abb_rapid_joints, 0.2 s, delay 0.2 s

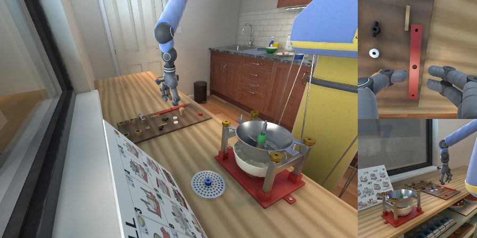R joints 94 65 -125 108 -65 -13 -136, 606 -534 63, -1 -12 -99, -4 -99 12, 38, tips 0 -31 159, 15 30 160, -15 30 160. Torso joints 917. Base. Camera 1030 261 455, -44 -75 -49, -84 54 -6
MoveAbsJ [94.1,65.5,-124.7,108.5,-64.7,-13.1,-136.4], vmax, fine, tool0;
g_MoveTo 38.4;
Set_thumb [0.0,-31.3,158.9];
Set_index [15.2,29.5,159.8];
Set_middle [-15.2,29.7,160.0];
Set_torso [916.6];
Set_base [0.0,0.0,0.0];

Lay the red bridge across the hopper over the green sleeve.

MoveAbsJ [87.8,64.6,-121.7,105.6,-62.2,-15.0,-138.2], vmax, fine, tool0;
g_MoveTo 35.6;
Set_thumb [0.0,-28.7,158.9];
Set_index [15.2,27.0,159.8];
Set_middle [-15.2,27.1,160.1];
Set_torso [918.1];
